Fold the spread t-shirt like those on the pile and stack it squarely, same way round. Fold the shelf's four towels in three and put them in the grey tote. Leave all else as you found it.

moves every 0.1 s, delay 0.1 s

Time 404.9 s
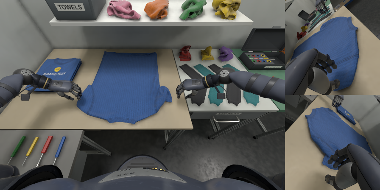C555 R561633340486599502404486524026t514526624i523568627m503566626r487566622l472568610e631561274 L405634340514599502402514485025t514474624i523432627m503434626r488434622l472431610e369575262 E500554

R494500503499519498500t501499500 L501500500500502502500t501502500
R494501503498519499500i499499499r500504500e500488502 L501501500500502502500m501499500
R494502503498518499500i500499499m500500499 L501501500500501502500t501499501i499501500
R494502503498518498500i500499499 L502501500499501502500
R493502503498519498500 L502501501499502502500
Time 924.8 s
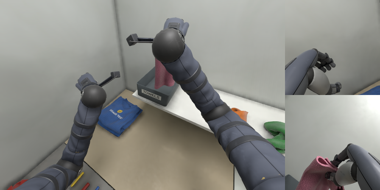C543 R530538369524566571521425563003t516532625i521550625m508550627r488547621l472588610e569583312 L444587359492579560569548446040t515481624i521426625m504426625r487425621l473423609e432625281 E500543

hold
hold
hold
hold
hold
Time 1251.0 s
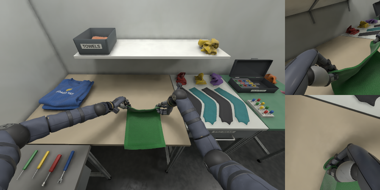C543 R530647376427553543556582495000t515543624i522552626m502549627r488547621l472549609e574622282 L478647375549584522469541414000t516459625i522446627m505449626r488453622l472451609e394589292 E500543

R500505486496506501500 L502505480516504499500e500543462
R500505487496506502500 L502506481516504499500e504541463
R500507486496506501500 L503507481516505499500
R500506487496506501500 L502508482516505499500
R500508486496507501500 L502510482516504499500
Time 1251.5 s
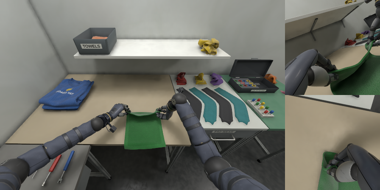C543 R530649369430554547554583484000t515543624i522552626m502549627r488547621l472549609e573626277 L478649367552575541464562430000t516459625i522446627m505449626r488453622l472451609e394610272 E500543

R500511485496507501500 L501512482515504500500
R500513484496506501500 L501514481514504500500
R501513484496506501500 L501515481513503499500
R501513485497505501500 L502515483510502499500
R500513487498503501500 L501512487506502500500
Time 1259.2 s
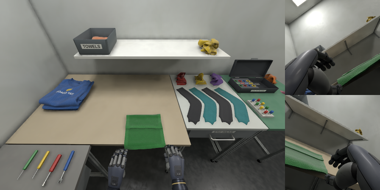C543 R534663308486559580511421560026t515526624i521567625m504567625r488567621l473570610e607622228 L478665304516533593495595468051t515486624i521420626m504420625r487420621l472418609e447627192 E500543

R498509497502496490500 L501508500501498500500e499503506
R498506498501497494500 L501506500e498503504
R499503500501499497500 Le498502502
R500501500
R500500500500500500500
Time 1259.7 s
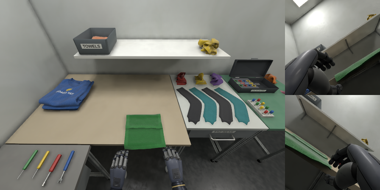C543 R533667306490558581493418558026t515526624i521567625m504567625r488567621l473570610e607623229 L479669304513531594496595469051t515486624i521420626m504420625r487420621l472418609e447629194 E500543

hold
R500500502 L499500501499500500500t500495500i500504500m500504500r500504500l500504500
R498500509 L499503508497500500500t500494500i500505500m500505500r500505500l500505500e496502504
R497500516 L500505516495500501500i500505500m500505500l500505500e493505509
R497501520 L501504523493500501500t500496500i500504500m500504500r500504500l500504500e496506511
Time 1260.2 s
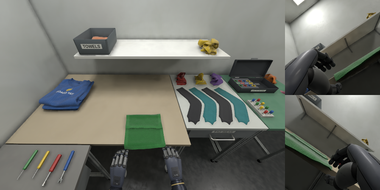C543 R533667308490558581493418557026t515526624i521567625m504567625r488567621l473570610e606623230 L479669305513533593496594467044t515483624i521423626m504423625r487423621l472421609e446629195 E500543

R498501520 L503501526492500501500t500493499i500505499
R499501517 L503499525494500501500t500499500i500502500
R499502512 L502499521497500501500t500494499i500505499m500502499
R499504507 L501498514499500500500t500502501i500499500m500501500
R499505503 L501497506
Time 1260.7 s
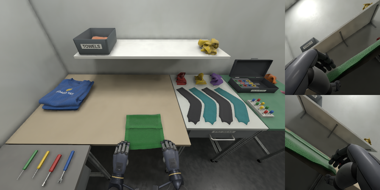C543 R532668317490558581493418557026t515526624i521567625m504567625r488567621l473570610e604625234 L480670318513543589494590457034t515477624i521429625m504427625r487427621l472425609e446632201 E500543

R500504500 L500496501
R500503499 L500496499
L500497499
R500501500
Rm499499500
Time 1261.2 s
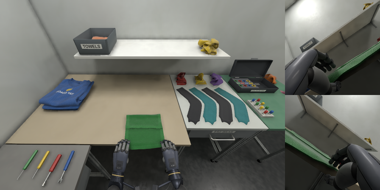C543 R532670318490558581493418557027t515526624i521568626m504568625r488567621l473570610e603626235 L480669319513543589494590457036t515479625i521428625m504428625r487427621l472425609e447632202 E500543

hold
Rt500504500i500495500m500496500r500497500l500496500 Lt500495500i500503500m500504500r500503500l500504500
R500500499m500495500r500496500l500495500 Lt500494500i500504500m500505500r500504500l500505500
R500500498t500504500i500494500m500495500r500496500l500494500 L500500499r500504500l500505500
R500500497t500504500i500493499m500494499r500496500l500494500 L500500498t500495500i500504500m500505500r500504500l500505500
R500500497t500504500i500492499m500493499r500496500l500494500 L500499497t500495500i500504500m500505500r500504500l500505500
R501500497i500492499r500496500l500494500 Lt500495500i500504500m500505500r500504500l500505500
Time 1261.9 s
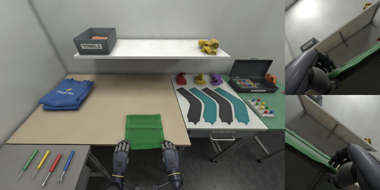C543 R532669317490558581494418557020t515531624i521565626m504565626r488563621l472563610e604625234 L480669319513543589494590457025t515473625i521432625m504433625r487431621l472431609e447632201 E500543

R501500496t500504500i500493499m500494499r500496500l500494500 L500500498t500495500i500504500m500505500r500504500l500505500
R500501496t500504500m500494499r500496500l500494500 L500500498t500495500i500504500m500505500r500504500l500505500
R500501496t500504500i500498499m500494499r500496500l500494499 L500500498t500495500i500504500m500505500r500504500l500505500
R500500497t500504500m500498499r500496500l500494499 L500499498t500495500i500504500m500505500r500504500l500505500
R500500497t500504500r500496500l500495500 L500499498t500495500i500504500m500505500r500504500l500505500
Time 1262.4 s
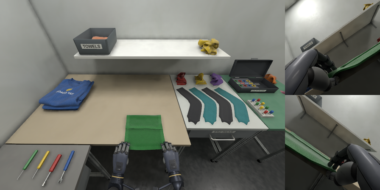C543 R532669316490557581494418557009t515536624i521560626m504561626r488557621l472554610e604625233 L480668318513543589494590457011t515466625i521438625m504441626r487437621l472439609e447632200 E500543

Rt500504500r500495500 L500500498t500495499i500504500m500506499r500504500l500505500
Rt500505500r500495500 L500500498t499494499i500505500m500506499r500504500l500505500
Rt500505500r500495500 Lt499494499i500505500m500507499r500504500l500505500
Rt500506500r500495500 Li500505500r500504500l500505500
Rr500497500 Lt499499499i500506500m500502499r500504500l500505500
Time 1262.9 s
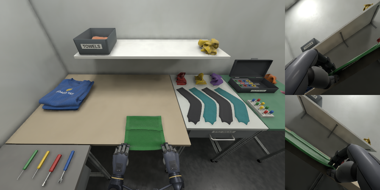C543 R532669315490558581493418557004t516541625i521560625m504560625r488550622l472549610e604625233 L480668316513543589494590457003t516462625i521444626m504445627r487443621l472446609e446631199 E500543

Rt500507498i500497499m500499500r500506500l500504500 Li500507499r500504500
Rt501518491i499489496m501495498l501507500 Li500508498r500505500
Rt503531484i499481493m501489496r500504500l500505500 Lt500488497m500505498r500506500
Rt504534482i499479492m501489496 Lt502475491i499511495m501509496
Lt503463483i498517491m501512494
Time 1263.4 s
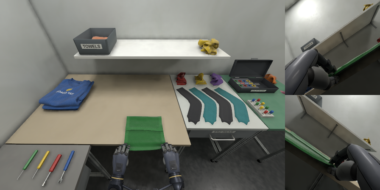C543 R532668315490558581493418557000t516546624i521560625m504559625r488554622l473554610e604625233 L480668316513543589494590457003t516465625i521449626m504445626r487450621l472451609e446631199 E500543

Lt504462480i498520490m501513494
Lt503463481
Li497520491
hold
R500497501 L500498500498500500500
R500492502499500500500 L500493501496500500500i498521490
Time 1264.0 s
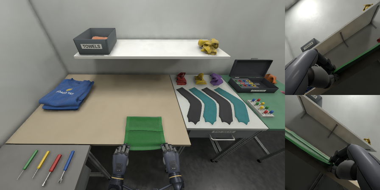C543 R532669315490558581493418557000t517548624i523561626m504557625r488552622l472555610e604625233 L480668316513543589494590457000t516461625i521448626m504446626r487453621l472451609e446631199 E500543

R500485503498499500500 L499485502494501501500
R500478504498499500500 L499478504492502502500
R500473507496499499500 L499473507490503502500
R500471511493497499500 L499470510488503502500
R500473514492496499500 L499471514487503502500
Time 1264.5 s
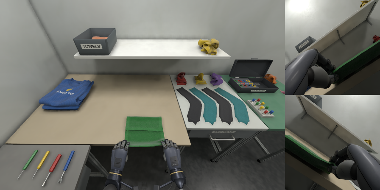C543 R532660317490561578492421561000t517549624i523561626m504556625r488552622l472554610e608622233 L480660318514555583491584446000t516461625i521448626m504446626r487453621l472451609e447629194 E500543

R501476517492496498500e512489515 L500476517486504502500
R500481518490497498500e510490519 L500481518486504503500
R500484520488497498500 L499485519487503503500e504511523
R499488520488497497500 L499488520487503503500e499514530
R499491521488497497500 L499491522486503503500e494515537
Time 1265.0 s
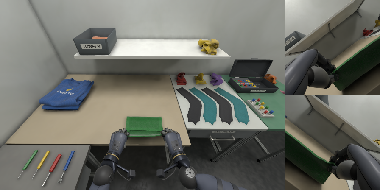C543 R532648326487575565486434573000t517549624i523561626m504556625r488552622l472554610e614616241 L480648326516574566483568428000t516461625i521448626m504447626r487453621l472451609e450631200 E500543

R500494522487498497500 L499494522486502504500e491515542
R500497522486499497500 L500497522486501504500e489513545
R499500522486499497500 L500500523486501504500e488510548
R499502523487499497500 L500501524486501503500e486507551
R499503523486499497500 L500503524486501503500e485504552
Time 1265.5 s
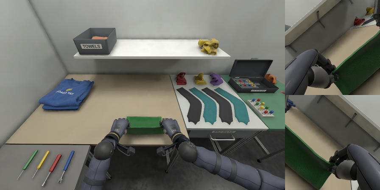C543 R532646337490589545480454586000t517549624i523561626m504556625r488552622l472554610e615612257 L480646337512589544476546414000t516460625i521448626m504447626r487453621l472451609e446639223 E500543

R500504523486499497500 L500504524487501504500e485500552
R500507524486499496500 L500507524487501504500e485496550
R499511525486499496500 L500511524486501504500e487493549
R499514524486500497500 L500514524486500504500e486490547
R499517523487500497500 L500517523487500504500e484486545
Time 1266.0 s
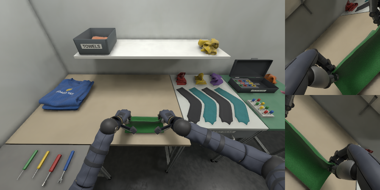C543 R532649348494597523476476594000t517549624i523561626m504556625r488552622l472554610e610607274 L480649348507597523473524407000t516460625i521448626m504447626r487453621l472451609e438638251 E500543

R499518520488500497500 L499518520488500504500e484485540
R499517516489500497500 L499518516489500503500e488485534
R499515511491500497500 L500515511491500502500e492488525
R499510507494500498500 L500510507494500501500e495491517
R500506503496500499500 L500505503496500501500m501512494e497495509
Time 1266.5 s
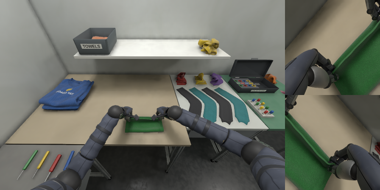C543 R532658357500600500475500597000t517549623i523561626m504556625r488552622l472555610e601606285 L480658358499600500472500404000t516460625i521448626m504447626r487453621l472451609e432630270 E500543

hold
L500500500
hold
hold
hold
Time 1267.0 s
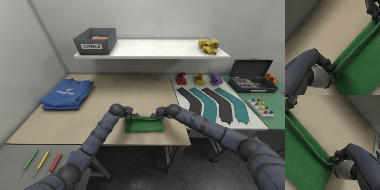C543 R531661359501600495475505597000t517549623i523561626m504556625r488552622l472555610e600605286 L480660360498600495472495404000t516460625i521448626m504447626r487453621l472451609e431629273 E500543

hold
R501500500
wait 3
R500501501 L499501502
L499501504e494496505
R501501501 L499501505e491494507
R501501501 L498501505e492495506
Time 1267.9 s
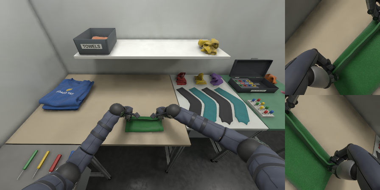C543 R532661359501600495475505597000t517549623i523561626m504556625r488552622l472554610e600605286 L480660361498600495472495404000t516460625i521448626m504447626r487453621l472451609e431628274 E500543

R501501501 Le496498503
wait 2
R500500500
Rt501518490i497484494m500497498r500504500l500504500 Lt502475488i499513494m500506496r500495501l499495501
Rt499495499i498496498m500505500r500511500l500508500 Lt500496497i500497499m500494499r499486501l499486501
Rt498478501i498505499m500511501r500509500l501510500 Lt499511499i500487500m500489499r500483500l499479501
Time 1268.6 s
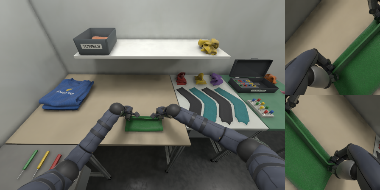C543 R532661359501600495475505597000t517549623i523562626m504556624r488553621l472555610e600605286 L480661362498600495472495404000t516460625i521447626m504447626r487452621l472450610e429627276 E500543

Rt498476501i499506499m500512501r500512500l499511500 Lt498515500i499483500m500487499l500484500
Rt499477501i499507500m500509501l501508500 Lt498517501i499486499m500489500r501491499l501493499
Rt499491500i500503500m500503500l500505500 Lt499508500i500495499m500495500r500495500l501498499
Rt500499500 Lt500502500r500497500l501499499
Rm500499500 Lt500499500i500502500m500501500
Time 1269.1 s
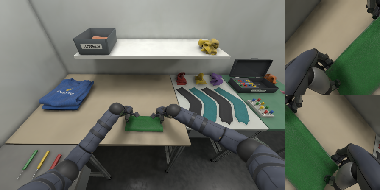C543 R532661359501600495475505597030t515524624i521568625m504568625r488567621l473569610e600605286 L479661362498600495472495404029t515475624i521430625m504431625r488434621l472432610e429627276 E500543

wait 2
Lt500499500
R500500501
R500499505 L500500505
R500499510 L500499510
R500499515 L500499514
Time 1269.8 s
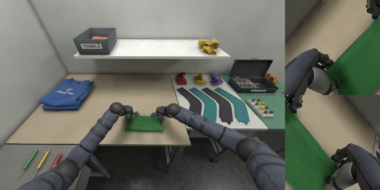C543 R532661361501600495475505597027t515526624i521567625m504567625r488568621l472569610e599605287 L479661363498600495472495404026t515474624i521432625m504432625r487432621l472430609e429627277 E500543

R500498517 L501498515
R500497518 L501497517
R502496518 L500495518e500489516
R503492518 L500492518e495485518
R504488517 L500489518e497485517
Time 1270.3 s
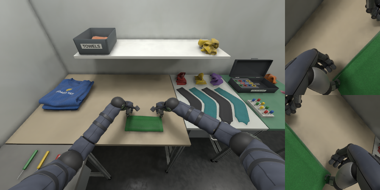C543 R532659370501600495475505597027t515526624i521567625m504567625r488568621l472569610e595604291 L480659372498600495472494404026t515474624i521432625m504432625r487432621l472430609e431623283 E500543

R507483514 L500484514
R510481509 L500481509
R508486504 L500486505
hold
L500499500
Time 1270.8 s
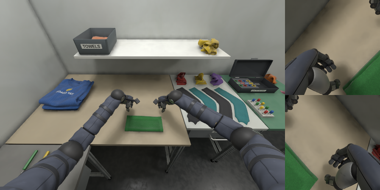C543 R536652375501600495475505597027t515526624i521567625m504567625r488568621l472569610e595600294 L480652377498600495472495404026t515474624i521432625m504432625r487432621l472430609e431617290 E500543

hold
hold
hold
R504498498501500500500 L500499499501502500500t500510500i500491500m500491500r500490500l500490500
R509496497502501500500 L500497498501505500500t500518500i500483500m500484500r500484500l500482500
R517492495504501501500 L501496496500509499500t500525500i500476500m500477500r500477500l499477498
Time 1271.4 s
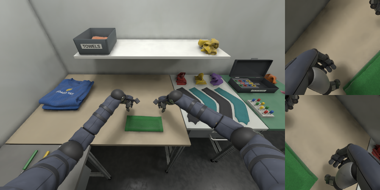C543 R536652375501600496475505597027t515526624i521567625m504567625r488568621l472569610e596600293 L480652377498600495471495405029t515475624i521431625m504431625r487431622l472429609e431617290 E500543

R523489493505500502500 L502494495500513499500t500522500i500479500m500481500r500483501l500481496
R528486491506500502500 L503493494501515499500m500486500r500485500
R531484490506501502500 L503493493502517499500
R531483489507501502500 L504495491501518499500
R531481489507500501500 L505496491501518499500
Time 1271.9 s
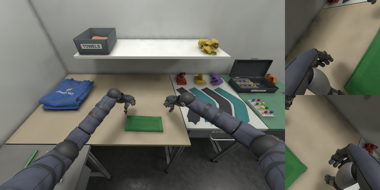C543 R549646371498600505476495597027t515526624i521567625m504567625r488568621l472569610e609598284 L481649375499600497449497414083t515503624i521404625m504405625r487404622l472403606e426616290 E500543

R531481489506500501500e529484476 L506497491501518499500m500499500
R530480488506501502500e528481476 L507497491501518499500
R529480487506501502500e526482474 L507499490501517499500
R529479487506500502500 L507500489500517500500
R529477487506500501500 L510501487500518500500
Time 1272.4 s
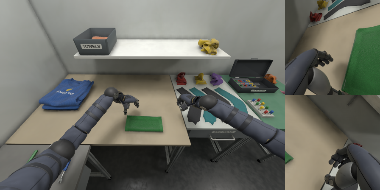C543 R565635365496598518478482596027t515526624i521567625m504567625r488568621l472569610e624590271 L484647370500600500423500436085t515503624i521404625m504403625r487403622l472402606e423614290 E500543

R529476486506501501500 L513502486500518500500
R528476486505501502500 L516504484500518500500
R528475485505501502500 L518504483500517500500
R528473485506501501500 L518505483499517500500
R527472484506501501500 L517506485499518500500
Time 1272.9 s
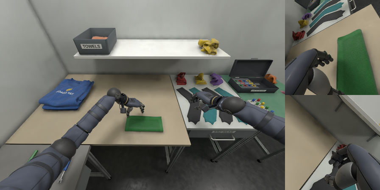C543 R579623359494596528479472594027t515526624i521567625m504567625r488568621l472569610e635577255 L491648363500600500407500462085t515503624i521404625m504403625r487403622l472402606e425614292 E500543

R526471484505501502500 L514506488500518499500
R526469485505501502500 L512506490500517499500
R526466486505501501500 L509506493500513500500
R525464485504501501500 L506507496500508500500
R524461485504501501500 L503508497500505500500
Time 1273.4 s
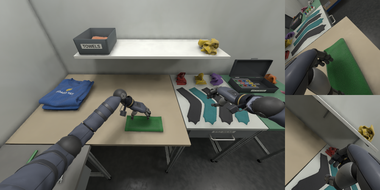C543 R595605350492592539482460590027t515526624i521567625m504567625r488568621l472569610e640558239 L499652356500600500400500496085t515503624i521404625m504403625r487403622l472402606e430613294 E500543

R523458486505500501500 L503508498500504500500
R521459487504500501500 L503507498500503499500
R518464489503501500500e493471478 L502507499500503499500
R513473492502501500500 L500506500
R508481495502500501500 L500504501500501500500
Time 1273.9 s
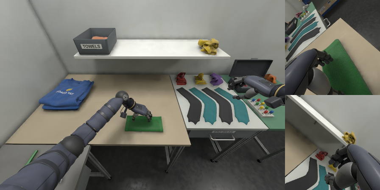C543 R607584343492589546484453587027t515526624i521567625m504567625r488568621l472569610e637539225 L501656354501600500400501504085t515503624i521404625m504403625r487403622l472402606e432613294 E500543

R505492498
L500500500
R500500500
hold
L499501500
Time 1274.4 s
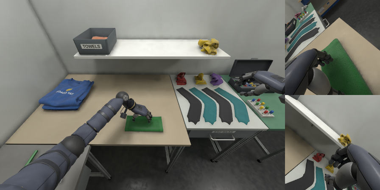C543 R609579342491588547484452586027t515526624i521567625m504567625r488568621l472569610e636535222 L501657355501600500400501505085t515503624i521404625m504403625r487403622l472402606e432613294 E500543

L499507500
L500513500
L500514500
L500511500
L500506499
